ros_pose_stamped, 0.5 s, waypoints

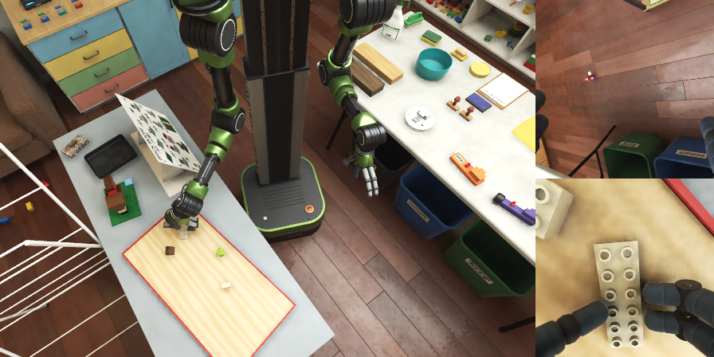R 336 -489 796, 0 -2 -100, 12 99 -2, 25, tips 0 -21 127, 12 22 130, -12 22 130. L 370 236 953, 55 3 -84, -83 -5 -55, 126, tips 0 75 145, 12 -74 147, -12 -73 147. Base. Camera 886 -203 2107, -47 7 -88, 20 98 -3
right_pose: {position: {x: 0.3355, y: -0.4885, z: 0.7956}, orientation: {x: -0.062, y: -0.998, z: 0.009, w: 0.001}}
right_gripper: {position: 0.0254}
right_thumb: {thumb_x: 0.0000, thumb_y: -0.0208, thumb_z: 0.1273}
right_index: {index_x: 0.0115, index_y: 0.0217, index_z: 0.1297}
right_middle: {middle_x: -0.0115, middle_y: 0.0216, middle_z: 0.1295}
left_pose: {position: {x: 0.3696, y: 0.2358, z: 0.9529}, orientation: {x: -0.696, y: 0.659, z: -0.197, w: 0.208}}
left_gripper: {position: 0.1261}
left_thumb: {thumb_x: 0.0000, thumb_y: 0.0752, thumb_z: 0.1454}
left_index: {index_x: 0.0115, index_y: -0.0741, index_z: 0.1465}
left_middle: {middle_x: -0.0115, middle_y: -0.0735, middle_z: 0.1465}
base: {forward: 0.0000, left: 0.0000, turn_left: 0.000}

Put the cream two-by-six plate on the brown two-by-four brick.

right_pose: {position: {x: 0.3352, y: -0.4886, z: 0.7955}, orientation: {x: -0.063, y: -0.998, z: 0.009, w: 0.001}}
right_gripper: {position: 0.0269}
right_thumb: {thumb_x: 0.0000, thumb_y: -0.0225, thumb_z: 0.1294}
right_index: {index_x: 0.0115, index_y: 0.0217, index_z: 0.1305}
right_middle: {middle_x: -0.0115, middle_y: 0.0216, middle_z: 0.1304}
left_pose: {position: {x: 0.3695, y: 0.2359, z: 0.9528}, orientation: {x: -0.695, y: 0.659, z: -0.197, w: 0.209}}
